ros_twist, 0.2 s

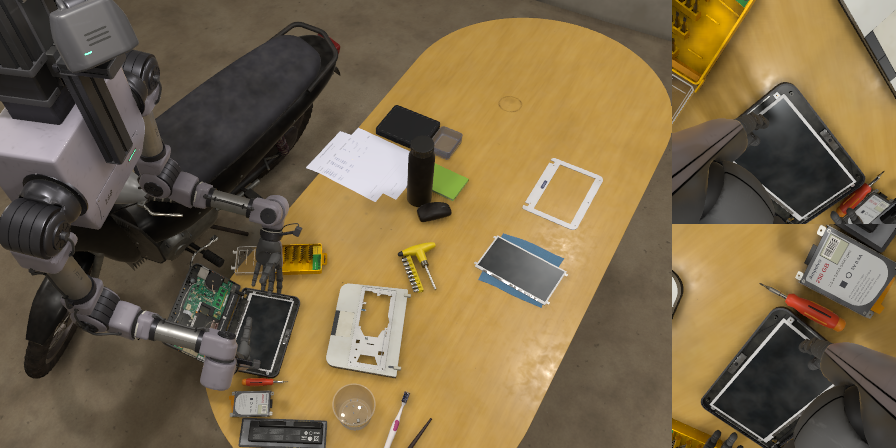R 312 -80 140, -5 98 -19, -5 -20 -98, 96, tips 15 -12 123, 30 143 97, 5 144 111, -20 145 98, -40 102 103. L 310 74 138, -4 -98 -19, 2 -19 98, 96, tips 15 12 123, 30 -143 97, 5 -144 111, -20 -145 97, -40 -101 104. Base. Camera 811 -773 1695, -18 57 -80, 97 23 -6

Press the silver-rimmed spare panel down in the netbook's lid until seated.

right_twist: {linear: {x: 0.029, y: -0.037, z: 0.138}, angular: {x: 0.00, y: 0.00, z: 0.00}}
right_gripper: {position: 0.096}
right_thumb: {thumb_x: 0.000, thumb_y: 0.000, thumb_z: 0.000}
right_index: {index_x: 0.000, index_y: 0.000, index_z: 0.000}
right_middle: {middle_x: 0.000, middle_y: 0.000, middle_z: 0.000}
right_ring: {ring_x: 0.000, ring_y: 0.000, ring_z: 0.000}
right_little: {little_x: 0.000, little_y: 0.000, little_z: 0.000}
left_twist: {linear: {x: 0.030, y: 0.041, z: 0.135}, angular: {x: 0.00, y: 0.00, z: 0.00}}
left_gripper: {position: 0.096}
left_thumb: {thumb_x: 0.000, thumb_y: 0.000, thumb_z: 0.000}
left_index: {index_x: 0.000, index_y: 0.000, index_z: 0.000}
left_middle: {middle_x: 0.000, middle_y: 0.000, middle_z: 0.000}
left_ring: {ring_x: 0.000, ring_y: 0.000, ring_z: 0.000}
left_little: {little_x: 0.000, little_y: 0.000, little_z: 0.000}
cmd_vel: {linear: {x: 0.000, y: 0.000}, angular: {z: 0.00}}
